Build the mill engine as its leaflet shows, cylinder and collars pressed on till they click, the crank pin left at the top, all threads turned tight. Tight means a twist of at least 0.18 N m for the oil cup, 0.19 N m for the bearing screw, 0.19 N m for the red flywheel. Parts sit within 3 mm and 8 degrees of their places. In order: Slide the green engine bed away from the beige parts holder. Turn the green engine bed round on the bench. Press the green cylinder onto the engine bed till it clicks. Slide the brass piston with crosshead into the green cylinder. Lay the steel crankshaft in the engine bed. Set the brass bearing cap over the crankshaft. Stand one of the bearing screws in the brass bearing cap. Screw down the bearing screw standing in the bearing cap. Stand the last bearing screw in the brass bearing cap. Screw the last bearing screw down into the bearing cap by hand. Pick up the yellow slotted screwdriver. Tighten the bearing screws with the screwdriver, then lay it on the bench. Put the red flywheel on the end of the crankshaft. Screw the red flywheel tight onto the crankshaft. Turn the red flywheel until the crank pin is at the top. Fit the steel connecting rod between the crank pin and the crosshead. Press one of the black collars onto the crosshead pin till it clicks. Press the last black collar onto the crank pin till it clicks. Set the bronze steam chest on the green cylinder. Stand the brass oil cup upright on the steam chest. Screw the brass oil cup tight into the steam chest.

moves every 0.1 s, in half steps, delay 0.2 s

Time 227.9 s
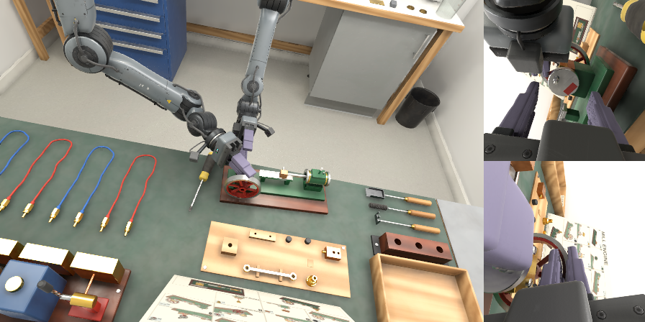C552 R528666361567512427517402500011e421616414 L525678386494500400491600500064e539601488

hold
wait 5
R495500505 L501500494501500496496
R489498513502498500507 L501500487500500490500
R479494524506498499500 L499500478497500480500
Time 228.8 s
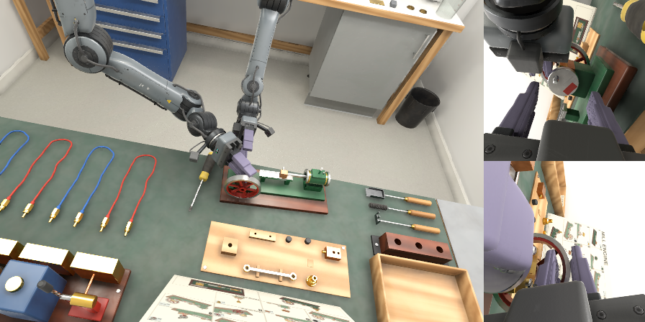C552 R528666361567512427517402500020e421616414 L525678386494500400491600500064e539601488

R474488527513496495500 L497500470498502474500
R470484522532492488500 L498498466499502478500
R470480511551490481500 L499498469500500484500
R467480500567490478500 L496500476500500490500
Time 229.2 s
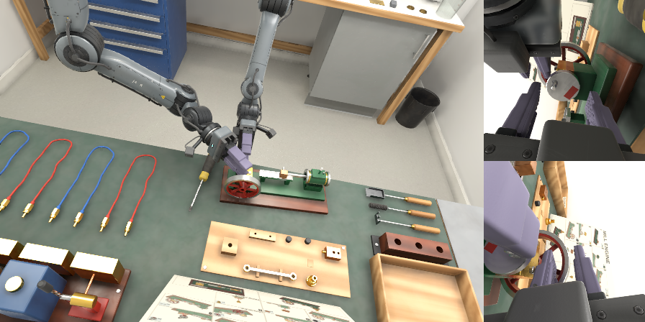C552 R524665365569514429516401495027e413616415 L525678382493500400505600500060e540602486

R468486493577490477500e406466453 L498500484
R468496485582492480500 L500500492
R469506481585496484500 L499500496500500500460
R471518482588500489500 L500500500500500500460
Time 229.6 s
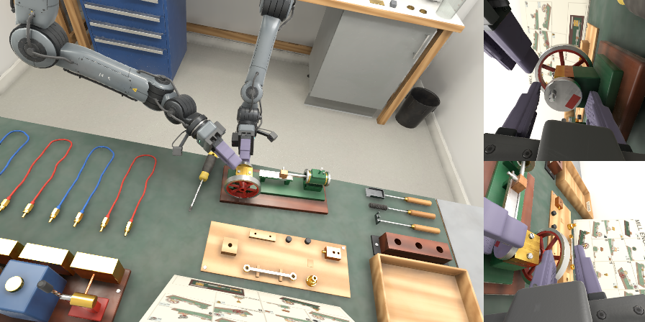C552 R518662366576531442505410457027e393611407 L525677377493500400513599499060e541604483

R475526481587504495500 L502500501500500500460
R483538481580506499500
R495548487570506501500 L500500500
R505552495551504498500 L500500500500500500460
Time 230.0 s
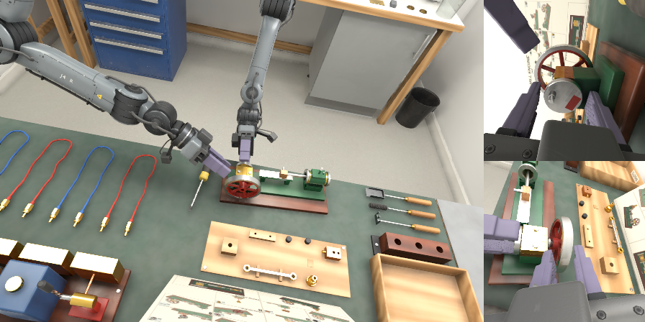C552 R511664362580554474497461408027e384604398 L525677376493500400513599499060e541604483

R510548498529502493500e534508486 L500502500500500500490
R510542500512502489500e528508495 L500500500500500502490
R512532497502500489500e523510503 L500500500500500502490
R511522502500500492500 L500502500500500508500
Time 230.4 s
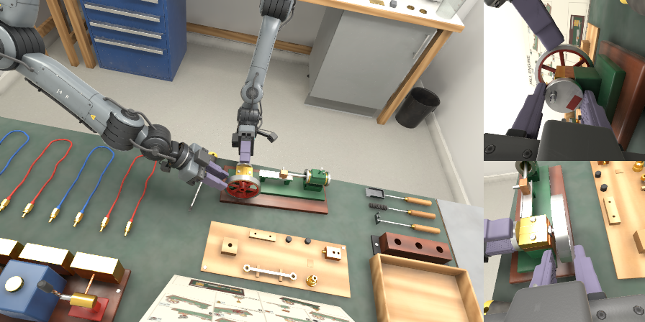C552 R511675360581559494494499400027e391605393 L525677376493500400513599499047e541604483

R506512499499500494500 L500502500501500514500
R502504500 L500500500503500520500
L498500500502500526500
L498502500503500530500
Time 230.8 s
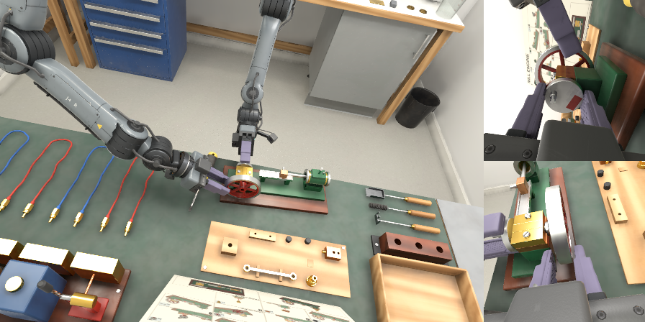C552 R513680360585553495494500400027e395607393 L525677376493500400507600500047e541604483

L498500500503500530500
L498500500503500528500
L500500500502500526500
L500500500501500520500
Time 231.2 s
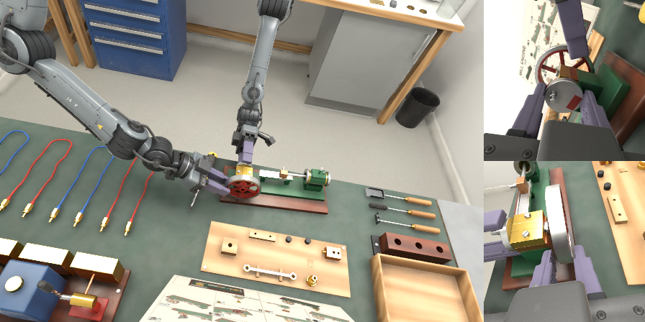C552 R513680360585553494494500400027e395607393 L525677376493500400486599501047e539604483

L500500500501500514500
hold
hold
R500500500500500500486
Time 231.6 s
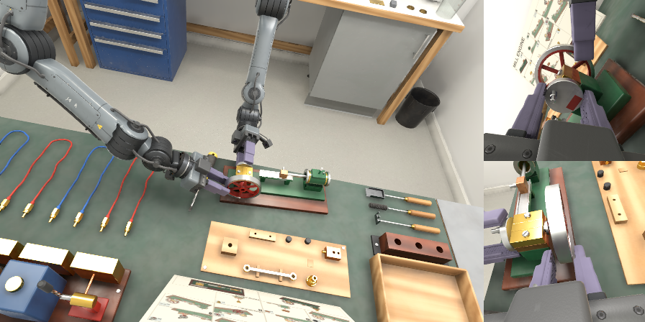C552 R513680360585553494494500400027e395607393 L525677376493500400471596502047e538604484

hold
hold
hold
hold
hold
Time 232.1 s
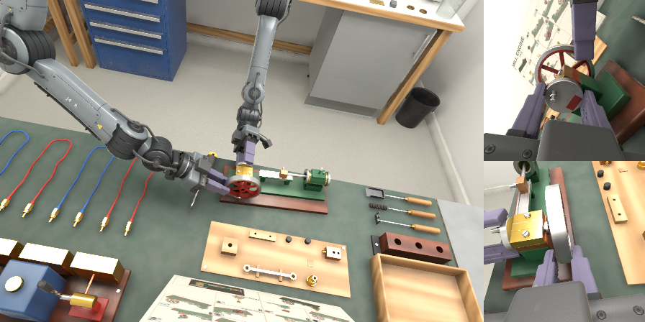C552 R513680360585553494493500400016e395607393 L525677376493500400470595502047e538604484

hold
R500500502500500500496
R502496501500500502500
R504474501501500514500
R508448500502500526500
R527438500503500530500
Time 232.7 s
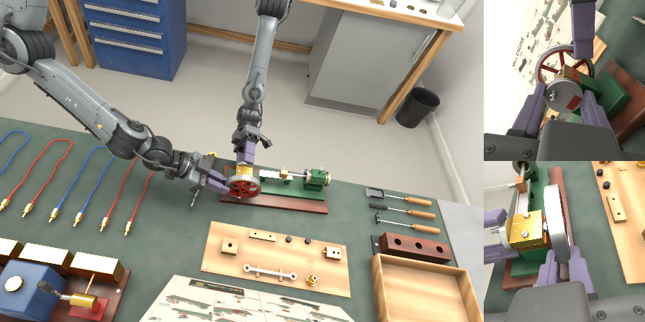C552 R513680360583556494493500400016e395607393 L525677376493500400470595502047e538604484

R545444497504498532500
R561460497503498530500
R569478496503500530507
R571504497503502530500
